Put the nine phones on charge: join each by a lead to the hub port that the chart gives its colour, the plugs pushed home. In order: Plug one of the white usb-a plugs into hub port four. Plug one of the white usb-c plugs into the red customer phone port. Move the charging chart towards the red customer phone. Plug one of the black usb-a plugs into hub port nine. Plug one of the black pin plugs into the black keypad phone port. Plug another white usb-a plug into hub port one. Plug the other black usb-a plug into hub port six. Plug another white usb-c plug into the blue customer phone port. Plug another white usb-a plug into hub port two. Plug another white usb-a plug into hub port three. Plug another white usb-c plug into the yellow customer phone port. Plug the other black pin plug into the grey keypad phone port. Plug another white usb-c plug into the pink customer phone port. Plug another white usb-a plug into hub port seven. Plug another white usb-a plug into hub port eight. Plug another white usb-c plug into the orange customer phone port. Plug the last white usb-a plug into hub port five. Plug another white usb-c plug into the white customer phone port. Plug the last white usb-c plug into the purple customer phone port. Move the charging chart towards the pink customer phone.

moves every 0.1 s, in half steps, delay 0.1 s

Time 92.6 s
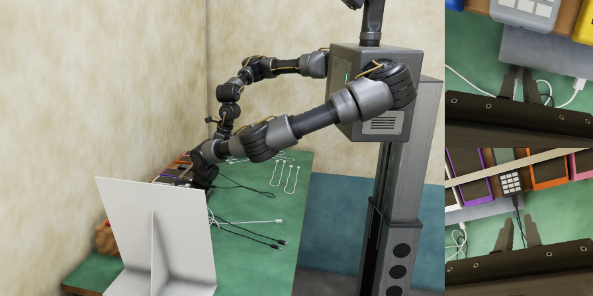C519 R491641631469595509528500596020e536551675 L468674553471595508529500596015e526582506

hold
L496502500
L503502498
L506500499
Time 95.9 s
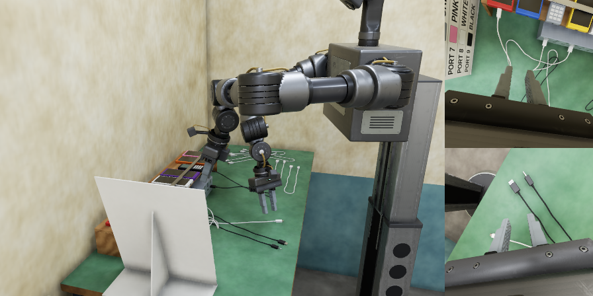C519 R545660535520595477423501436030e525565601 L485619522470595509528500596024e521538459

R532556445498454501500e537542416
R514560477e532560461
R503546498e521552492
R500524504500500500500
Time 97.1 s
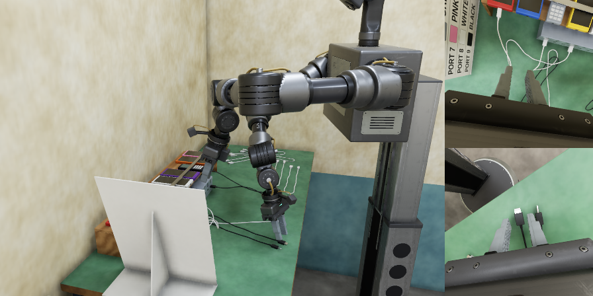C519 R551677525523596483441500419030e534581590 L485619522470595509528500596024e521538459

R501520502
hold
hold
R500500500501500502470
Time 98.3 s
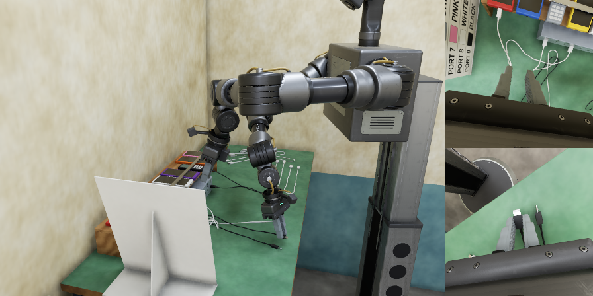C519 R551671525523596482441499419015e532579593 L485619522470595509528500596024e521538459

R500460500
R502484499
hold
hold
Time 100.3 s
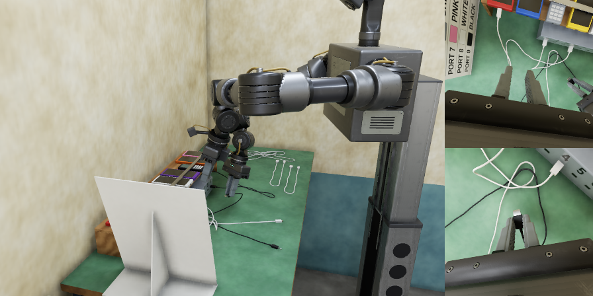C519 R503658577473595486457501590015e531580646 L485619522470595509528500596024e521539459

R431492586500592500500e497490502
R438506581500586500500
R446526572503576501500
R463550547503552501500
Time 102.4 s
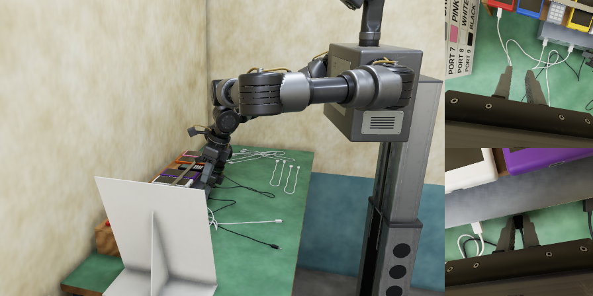C519 R482674598472596508528500596015e533585641 L486619521470595509528500596024e521538459

R478500507
R480500505
R488500503
R496500500
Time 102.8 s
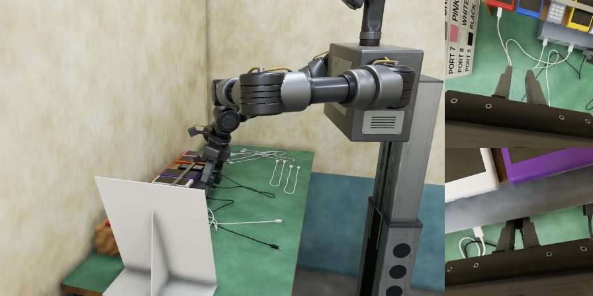C519 R481674599472596508529500596015e532584641 L486619521470595509528500596024e521538459

R503500498
R506500499
hold
hold
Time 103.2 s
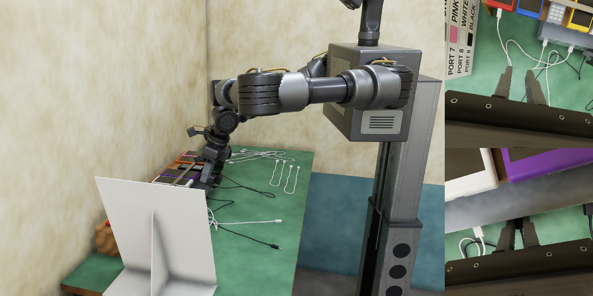C519 R481674599470595508529501596015e533585642 L485619522470595509528500596024e521538459

hold
R503500498500498500515
R505500497500498500509
hold
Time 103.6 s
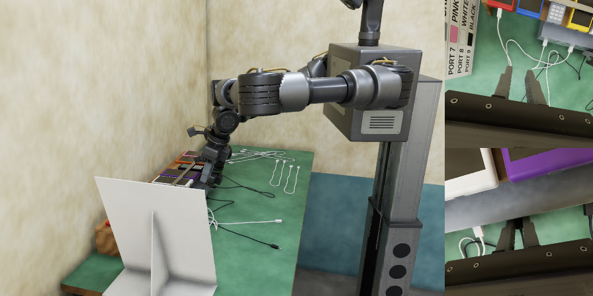C519 R481674598470595508528501596027e533585642 L485619521470595509528500596024e521538459

hold
hold
hold
R501484502 L510506508500512500505
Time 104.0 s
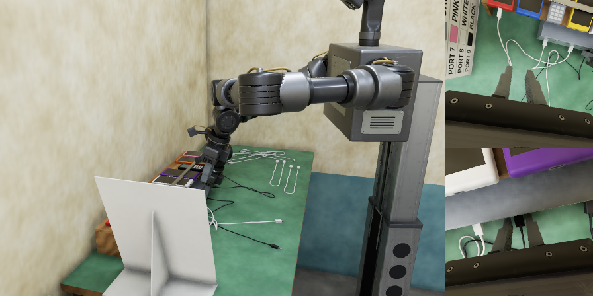C519 R481674598470595508528501596024e533585642 L485619521470595509528500596024e521538459

R504452500 L529516520500534500500
R508422497 L549530533500558500500
R510404496e480452513 L567540543500578500497
R493402504 L577548548500590500500
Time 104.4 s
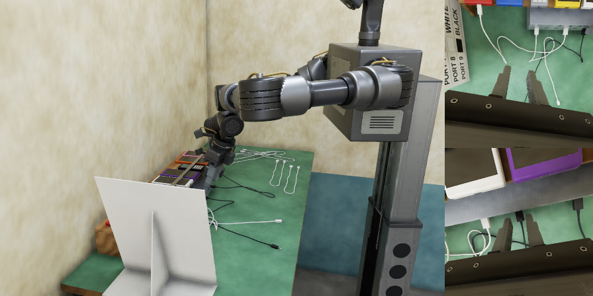C519 R483661598470595508528501596024e531579645 L494625528475595519561500579026e522543457

R461412520501502497500 L580550549500596500500
R440434544501502497500 L581550551502596499500e499534510
R440454573 L584552551502598499500e494528525
R478472596 L583550550500596500500e491532539
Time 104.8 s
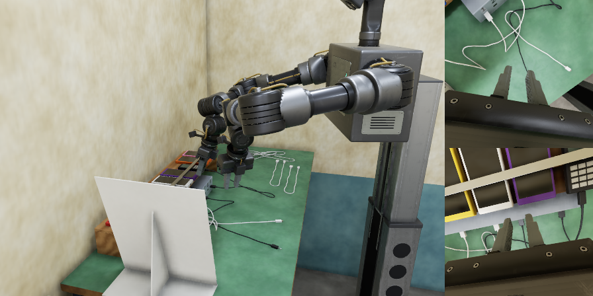C519 R473646606471595508529500596024e528569649 L511635538493595530597500523026e521550459

R534484604e531470599 L585550549500596500500e489532550
R578490602e543458617 L586548548500596500500
R593492600e556468616 L587548545500596500500
R594494597e569486610 L583548542500596500500
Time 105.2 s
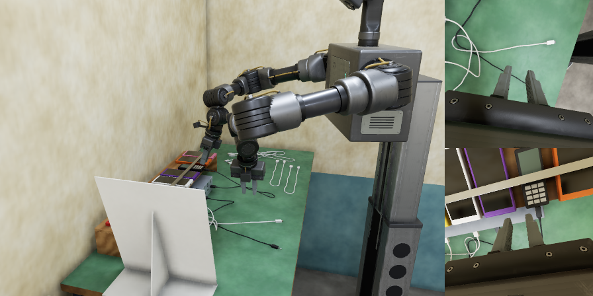C519 R484644627470595508529501596024e535562671 L528645548513595528590500457026e519556472

R594494597e578490607 L582550541500598500500
R592496598 L579550540500596500500
R588494596 L577550539500596500500
R581494584 L573556537500588500500
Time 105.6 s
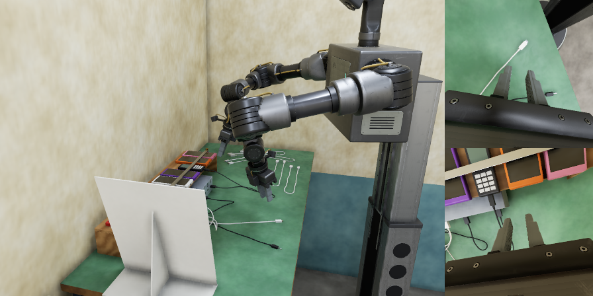C519 R502642647470595508529501596024e552560692 L544656557528595513541500409026e517561494

R565494566 L564566531500576500500
R540498541 L542572518501552502500
R515498517 L519568507501526502500e521536548
L502550499
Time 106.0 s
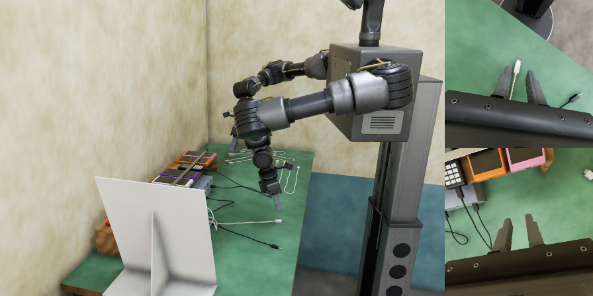C519 R511642657470595508529501596024e563559700 L554670562531595501503500400026e522569511

R498500497 L496524498
L499506498
hold
hold
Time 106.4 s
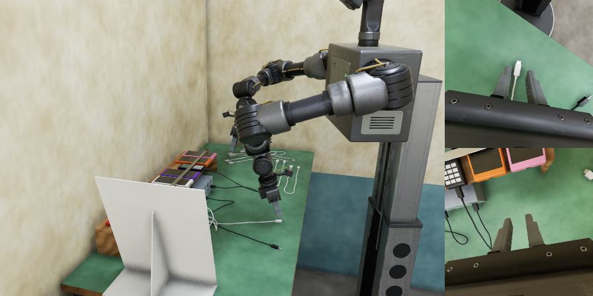C519 R511642657471595508529500596024e563559700 L553673561531595501503500400026e522571512

hold
hold
hold
R498500497 L500500500
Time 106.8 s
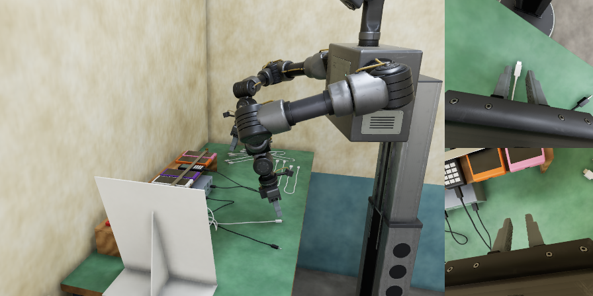C519 R511642657471595508529500596024e563559700 L553673561531595501503500400026e522571512

hold
hold
hold
hold
L500516500
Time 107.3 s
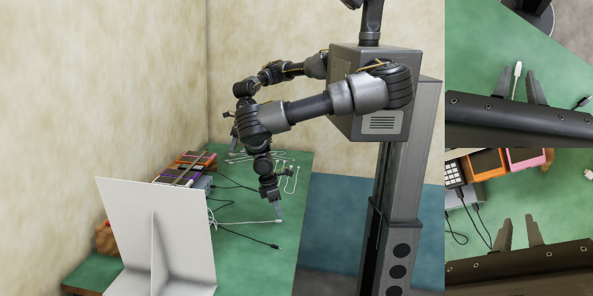C519 R511642657471595508529500596024e563559700 L553673561531595501503500400026e522571512

L500530500500498500500
L502538499
L502534499
L500522500
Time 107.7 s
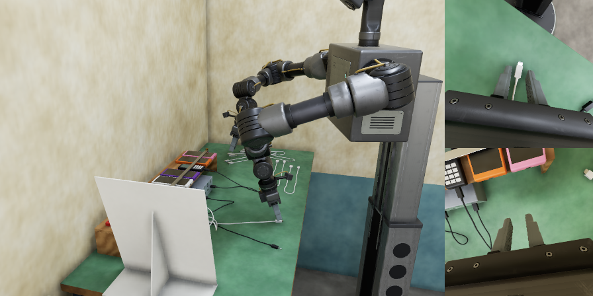C519 R511642657471595508529500596024e563559700 L553679561531595501504500400026e524575513

hold
hold
L500498500500498500474
hold
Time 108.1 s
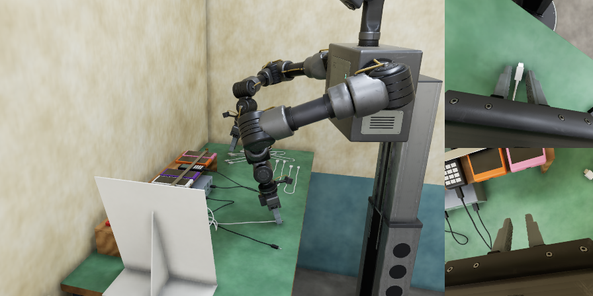C519 R511642657471595508529500596024e563559700 L553681561531595501504500400026e525576513

hold
hold
L500496500
L500470500
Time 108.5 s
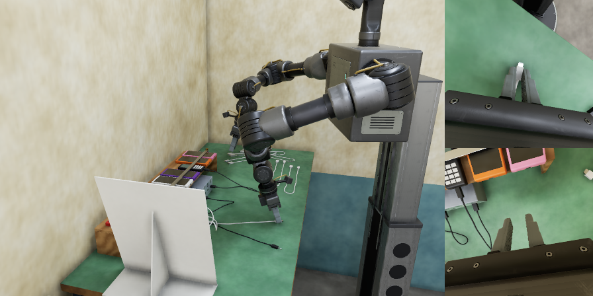C519 R511642657471595508529500596024e563559700 L553681561531595502505500400011e525576513

L500440500
L500426500
L501434497
L502460499
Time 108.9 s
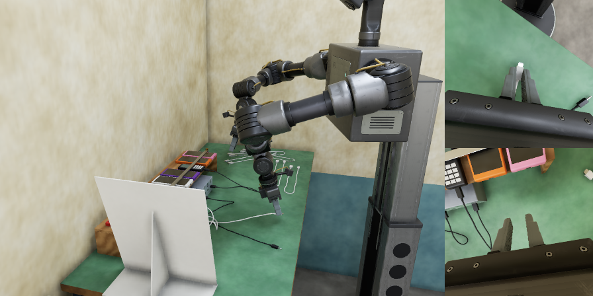C519 R511642657471595508529500596024e563559700 L553669562530595502505500400011e521568510

L500486500
hold
L500500500
R500498500
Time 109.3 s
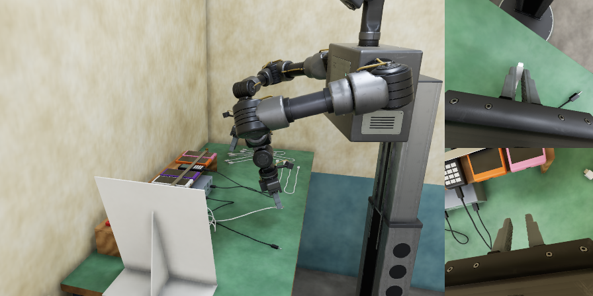C519 R511642657471595508529500596024e563559700 L553666562531595502505500400011e521567510

L499500498
L481496493500482500500
L457490487500458500500
L431486480500434500500e487494419
